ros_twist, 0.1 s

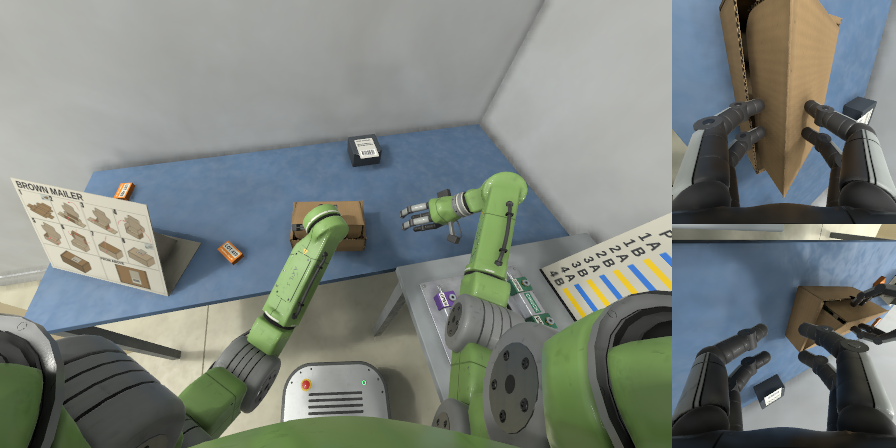R 520 -238 145, 24 56 -80, -21 83 52, 33, tips 19 -25 146, 18 24 147, -18 25 146, -18 -25 147. L 532 6 119, 56 -1 -83, 83 -1 56, 43, tips 18 30 147, 18 -30 147, -18 -30 146, -18 30 147. Base. Head -2 56. Camera 102 -4 767, 56 -2 -83, -3 -100 0

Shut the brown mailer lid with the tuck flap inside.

right_twist: {linear: {x: 0.000, y: 0.000, z: 0.000}, angular: {x: 0.00, y: 0.00, z: 0.00}}
right_gripper: {position: 0.033}
right_thumb: {thumb_x: 0.000, thumb_y: 0.000, thumb_z: 0.000}
right_index: {index_x: 0.000, index_y: 0.000, index_z: 0.000}
right_middle: {middle_x: 0.000, middle_y: 0.000, middle_z: 0.000}
right_ring: {ring_x: 0.000, ring_y: 0.000, ring_z: 0.000}
left_twist: {linear: {x: -0.003, y: -0.003, z: -0.009}, angular: {x: 0.00, y: 0.00, z: 0.00}}
left_gripper: {position: 0.040}
left_thumb: {thumb_x: 0.000, thumb_y: 0.000, thumb_z: 0.000}
left_index: {index_x: 0.000, index_y: 0.000, index_z: 0.000}
left_middle: {middle_x: 0.000, middle_y: 0.000, middle_z: 0.000}
left_ring: {ring_x: 0.000, ring_y: 0.000, ring_z: 0.000}
cmd_vel: {linear: {x: 0.000, y: 0.000}, angular: {z: 0.00}}
head: {pan: 0.00, tilt: 0.00}
